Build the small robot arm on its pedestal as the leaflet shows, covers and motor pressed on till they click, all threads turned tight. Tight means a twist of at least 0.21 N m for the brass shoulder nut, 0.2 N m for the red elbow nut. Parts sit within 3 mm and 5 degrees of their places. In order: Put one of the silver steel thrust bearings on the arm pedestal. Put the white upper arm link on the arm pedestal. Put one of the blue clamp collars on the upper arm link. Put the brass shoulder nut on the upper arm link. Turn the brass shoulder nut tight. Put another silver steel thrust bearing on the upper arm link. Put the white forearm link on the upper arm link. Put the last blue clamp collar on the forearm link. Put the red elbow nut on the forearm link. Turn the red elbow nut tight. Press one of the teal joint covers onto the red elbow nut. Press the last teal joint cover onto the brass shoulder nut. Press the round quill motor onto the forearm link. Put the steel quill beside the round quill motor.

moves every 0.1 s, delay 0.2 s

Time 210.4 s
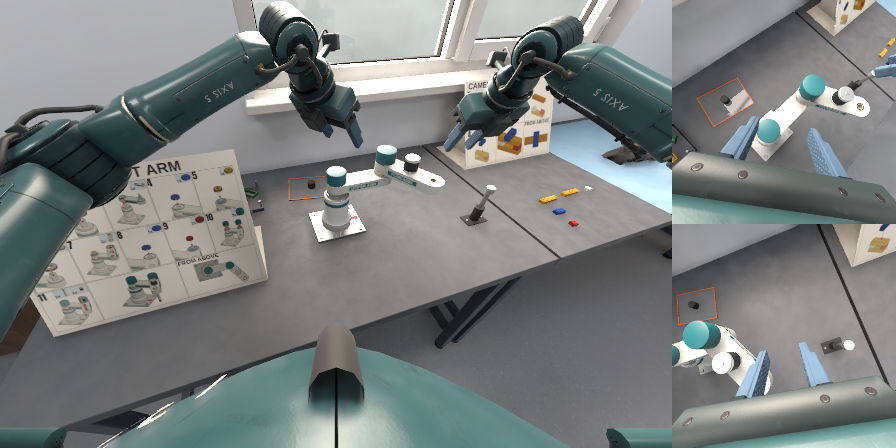C546 R571565375492590542598501518042e611537289 L504558369535582545579500439067e423537308 E500545

R549513507494506498500
R546517506494507499500
R541523505494507499500
R530530503495507499500
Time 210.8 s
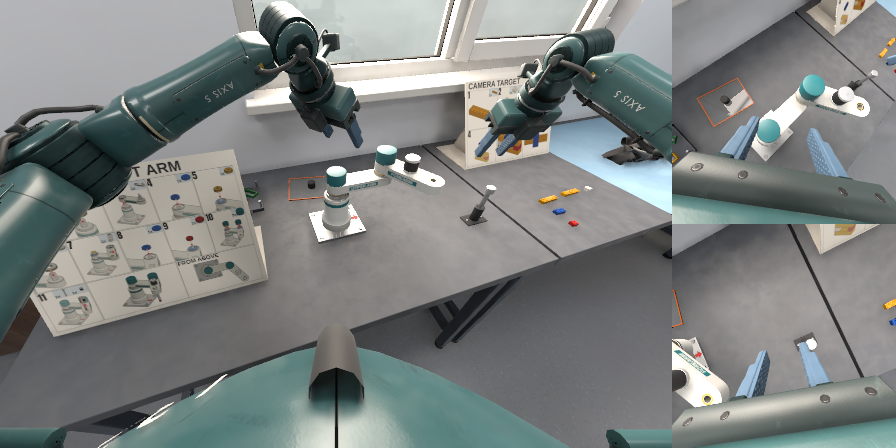C546 R592571378497594534600500508042e612538288 L504558369535582545579500439067e423537308 E500545

R518532501496506499500
R509527500497504499500
R503518501498503500500
R500509500
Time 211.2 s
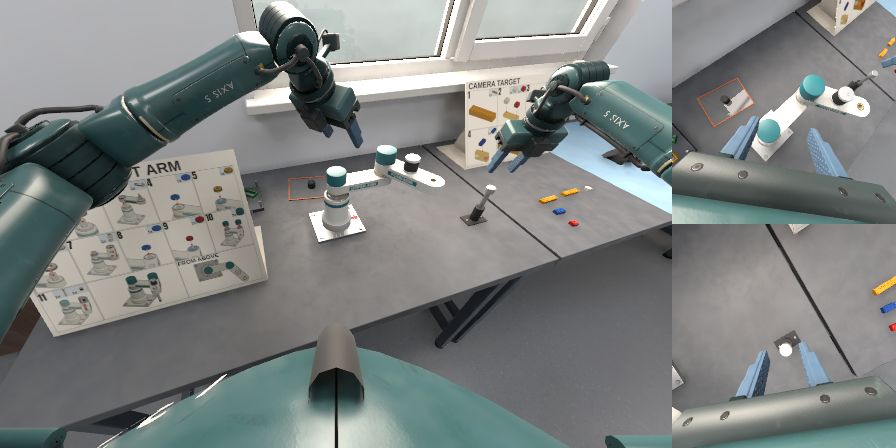C546 R604584379500596527600500499042e611541289 L504558369535582545579500439067e423537308 E500545

hold
hold
hold
hold
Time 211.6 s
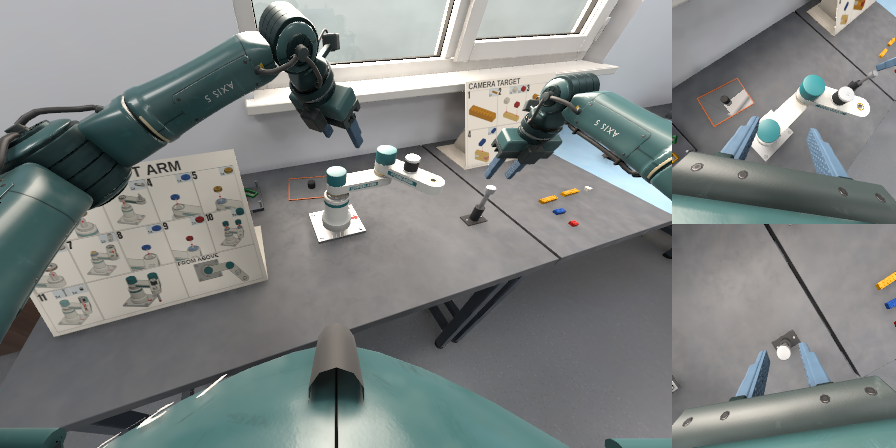C546 R604587379501597526600500497042e610543290 L504558369535582545579500439067e423537308 E500545

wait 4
R498505499
R497510497
R497513497
R498513498
R499514499
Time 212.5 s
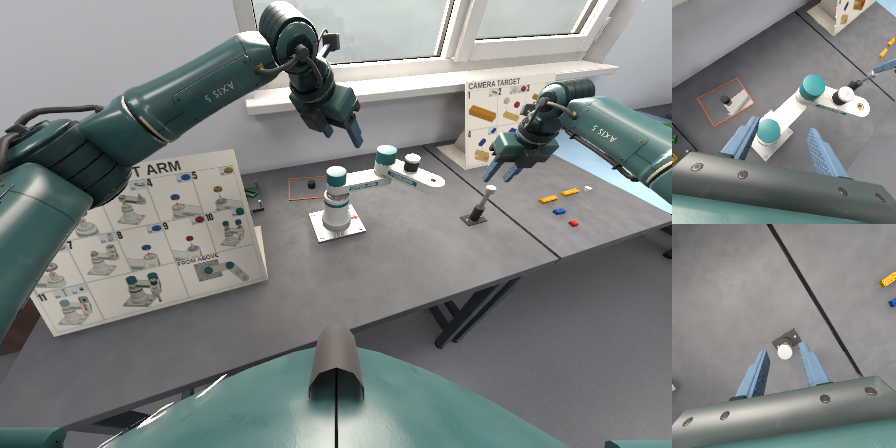C546 R603590378501597526600500497042e611543289 L504558369535582545579500439067e423537308 E500545

R500516499
R501512500
R500506500
hold
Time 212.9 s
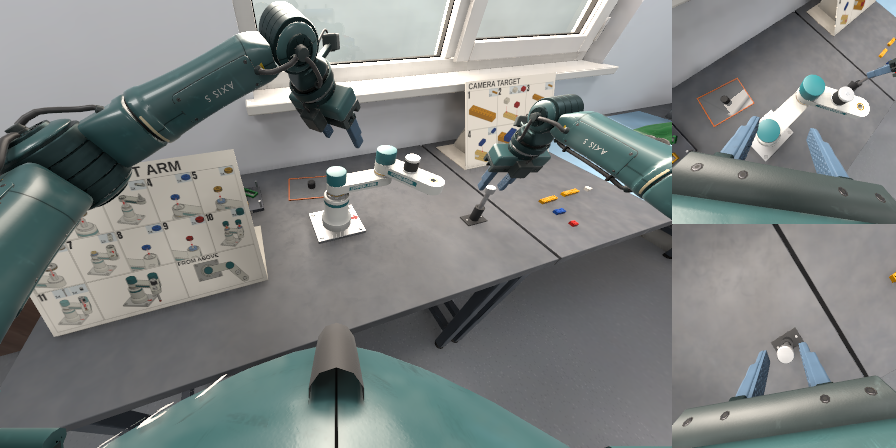C546 R603596378501597526600500497042e611546289 L504558369535582545579500439067e423537308 E500545

hold
R500500500501500500471
hold
R501500500500500500500
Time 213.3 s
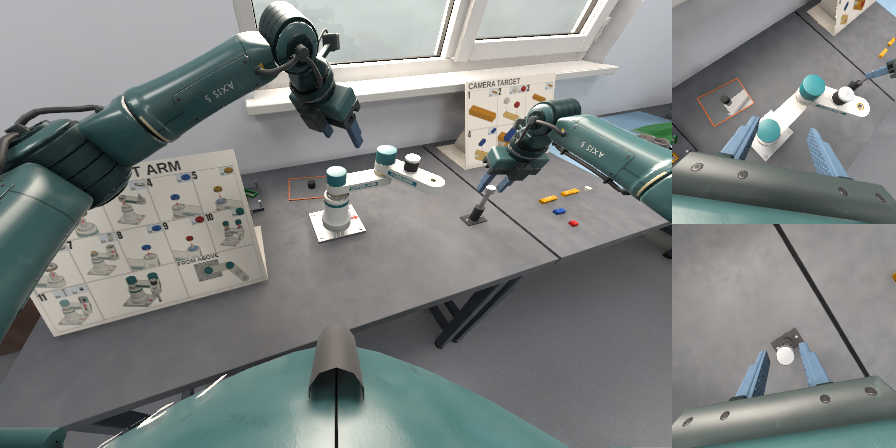C546 R603597378501597526600500497042e611547289 L504558369535582545579500439067e423537308 E500545

hold
hold
hold
hold
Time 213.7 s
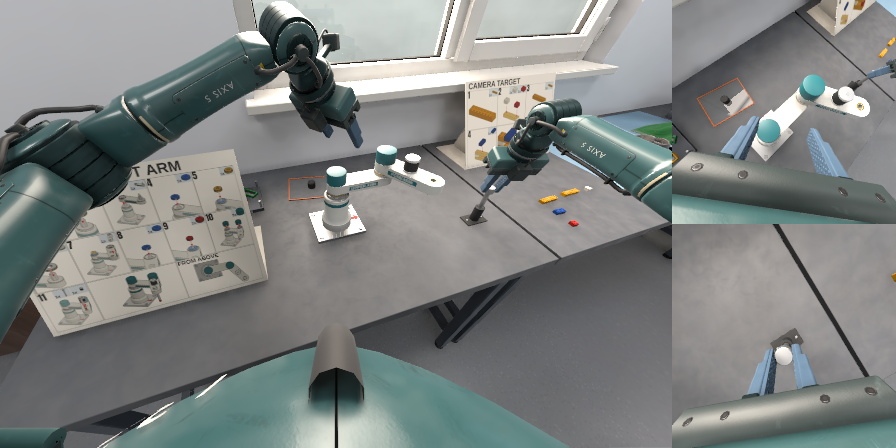C546 R603597378501597526600500497023e611547288 L504558369535582545579500439067e423537308 E500545

hold
R500495500
R500490500
R500483500
R500479500
R500475500
R499473500
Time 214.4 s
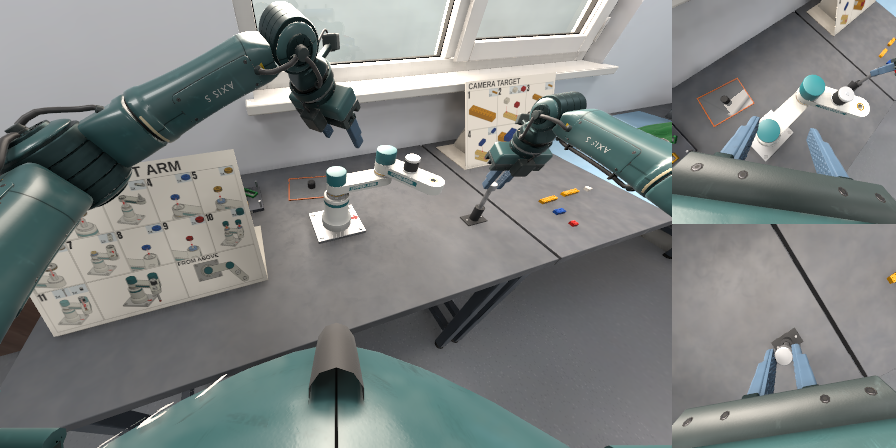C546 R603593378501597526600500497023e611545288 L504558369535582545579500439067e423537308 E500545

R497467499500498500500
R493461497500496500500
R483458493500495500500
R472458489500495500500e500481499
